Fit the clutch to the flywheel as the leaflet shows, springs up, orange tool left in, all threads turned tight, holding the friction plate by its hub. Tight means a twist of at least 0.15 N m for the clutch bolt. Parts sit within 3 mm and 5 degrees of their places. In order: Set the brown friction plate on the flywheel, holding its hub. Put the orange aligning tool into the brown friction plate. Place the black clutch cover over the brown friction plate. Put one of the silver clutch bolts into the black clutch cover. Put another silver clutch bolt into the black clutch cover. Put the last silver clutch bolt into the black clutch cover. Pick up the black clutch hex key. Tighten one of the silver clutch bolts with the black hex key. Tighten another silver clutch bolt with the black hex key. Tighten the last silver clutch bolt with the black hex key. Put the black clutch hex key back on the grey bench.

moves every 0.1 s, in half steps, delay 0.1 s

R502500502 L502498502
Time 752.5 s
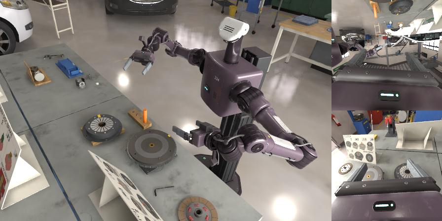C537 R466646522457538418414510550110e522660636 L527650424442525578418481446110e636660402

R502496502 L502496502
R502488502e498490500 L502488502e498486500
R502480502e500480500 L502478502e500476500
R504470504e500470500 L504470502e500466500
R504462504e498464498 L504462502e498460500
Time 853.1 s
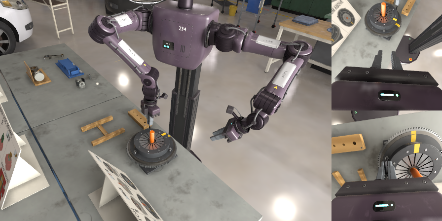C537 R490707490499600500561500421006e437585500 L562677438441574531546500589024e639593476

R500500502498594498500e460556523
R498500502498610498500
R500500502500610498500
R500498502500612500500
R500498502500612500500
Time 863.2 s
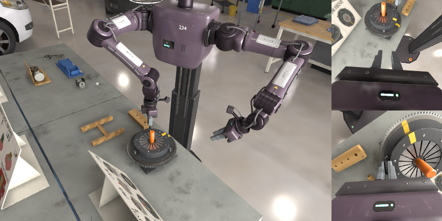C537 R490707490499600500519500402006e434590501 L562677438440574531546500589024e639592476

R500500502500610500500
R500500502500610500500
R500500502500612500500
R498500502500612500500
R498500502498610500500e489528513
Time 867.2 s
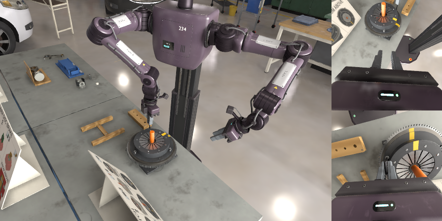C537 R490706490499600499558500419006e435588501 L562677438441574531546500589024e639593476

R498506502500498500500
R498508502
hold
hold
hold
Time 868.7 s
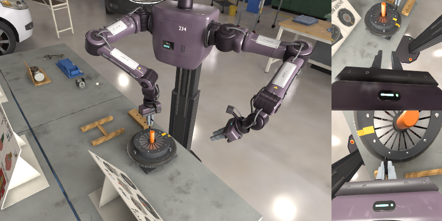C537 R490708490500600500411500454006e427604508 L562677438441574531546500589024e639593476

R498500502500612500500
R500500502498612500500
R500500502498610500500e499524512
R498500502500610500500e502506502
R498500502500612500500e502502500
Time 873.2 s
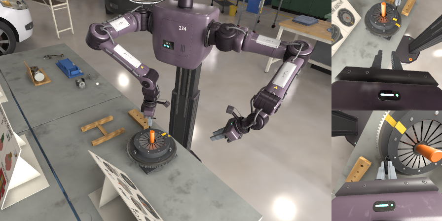C537 R490708490499600501477501403006e431595503 L562677438441574531546500589024e639592476

R498500502500610500500
R500500502500610500500
R500500502498610500500
R498500502498612500500e493528513
R498500502500612500500
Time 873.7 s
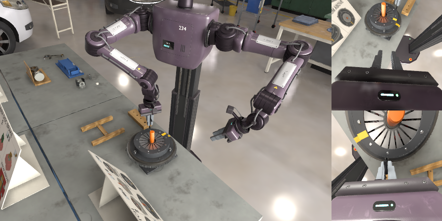C537 R489708490500600500404500473006e426605508 L562677438441574531546500589024e639592476

R498500502500610500500
R498500502500610500500
R498500502500610500500
R500500502500610502500e502508500
R500500502500612502500e504498494
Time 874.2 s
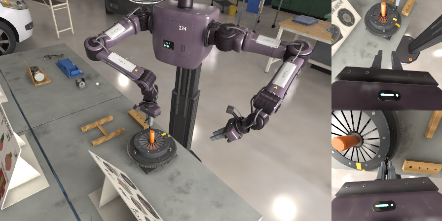C537 R489708490501600501423500564006e424613513 L562677438441574531546500589024e639592476

R498500502500612502500e502500498
R498500504498610500500e498500502
R498500504498610500500e500504502
R498500502500610500500e504500496
R498500502500610500500e504500496
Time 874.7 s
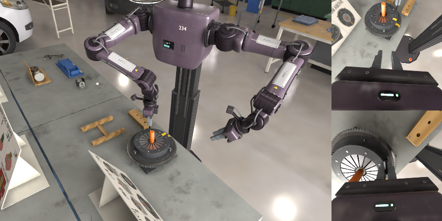C537 R489708490501600499529500596006e424613513 L562677438441574531546500589024e639592476

R500500504500604502500e505496492
R500500502500578500500
R498500502500552500500
R498500502500540500500e502504500
R498500502500536500500
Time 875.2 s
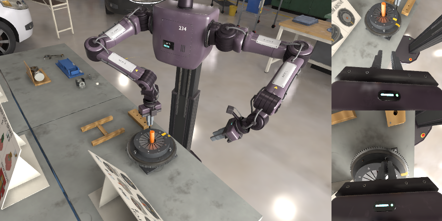C537 R489708490500600500585500553006e424614513 L562677438440574531546500589024e639592476

R498500502498536500500e504492494
R498500502498536502500e505486490
R498500502498522502500
hold
hold
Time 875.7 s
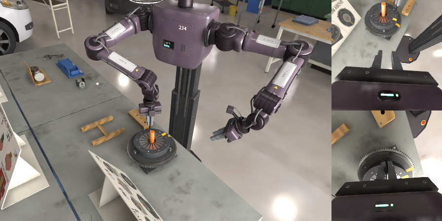C537 R490708490500600500597500526007e424612512 L562677438440574531546500589024e639592476

hold
R498500502500482502500
R498500502500464502500
R498500502500466500500
R498496504500476500500
R498488504498484500500e503482492
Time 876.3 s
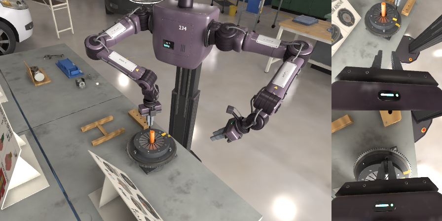C537 R490708490500600500590500544006e424611512 L562677438440574531546500589024e639592476

R498480504498484502500e503480490
R500474502500458502500e501476490
R502472502502428500500e503468488
R502472502500412500500e505464488
R500472502500402500500e507462489
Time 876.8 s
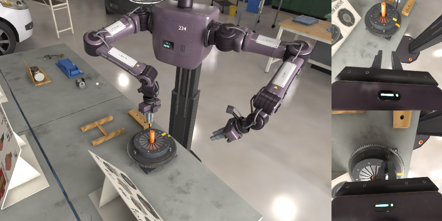C537 R489703490500600500568500574006e425605510 L562677438441574531546500589024e639592476

R494474499500398500500e505462492
R490478495500398500500e502460494
R485482485500398500500e502460494 Le498504496
R478486476500398500500e502460496
R470490469500398500500
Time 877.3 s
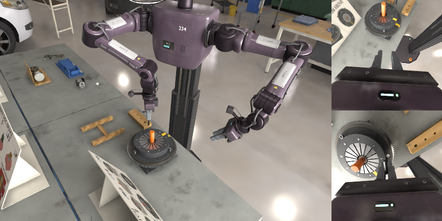C537 R488697489500600500487500599006e425593508 L562677438441574531546500589024e639593476

R467494465500398500500
R465496461500396500500
R465496461498396500500e506462499
R469496461498398500500e512462495
R473496460500398502500e519470490
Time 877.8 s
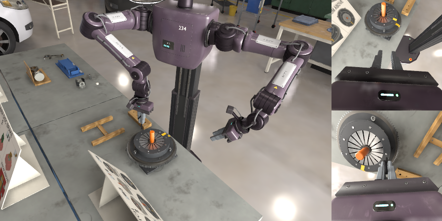C537 R479695478500600500406500534006e425583508 L562677438441574531546500589024e639592476

R480498456500398502500e527472484
R486498453500396500500e538472479
R494500451500396500500e530496480
R498500450500398500500e526506482
R498502450500398500500e526510482
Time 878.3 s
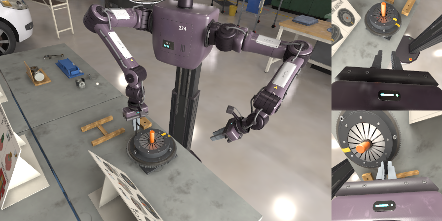C537 R474695466499600500414499448006e433577504 L562677438441574531546500589024e639592476

R498502450500398500500e524520482
R500504454500404500500e519528484
R499506460500416500500e523522484
R502514474500442500500e521522486
R503518490498470500500e513522491
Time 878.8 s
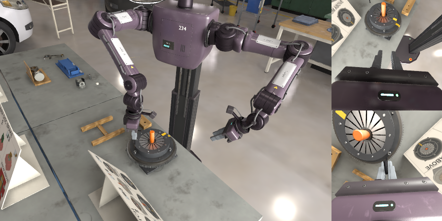C537 R473696451499600500492500400006e439581499 L562677438441574531546500589024e639592476

R502516500498488500500e506518495
R500512504e504514496
hold
hold
hold
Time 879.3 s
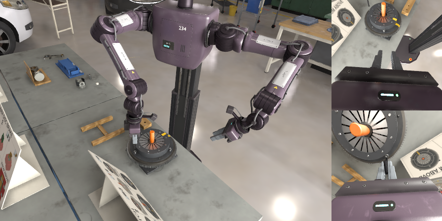C537 R474700449499600500513500401006e440585498 L562677438441574531546500589024e639592476

R500502504500498500500
R500506504500496500500
R500512504500494500500
R498516504500492500500
R498516504500492500500
